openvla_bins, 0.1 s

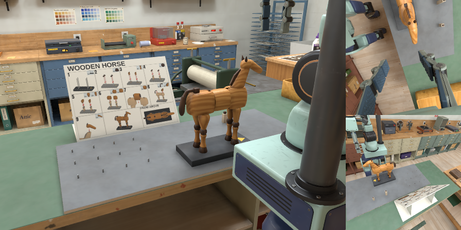R 301 -267 841, 4 92 39, -41 -34 85, 69. Base. Camera 479, -2 -93 -37

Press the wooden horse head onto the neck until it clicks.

134 128 126 128 128 128 128 128 128 128
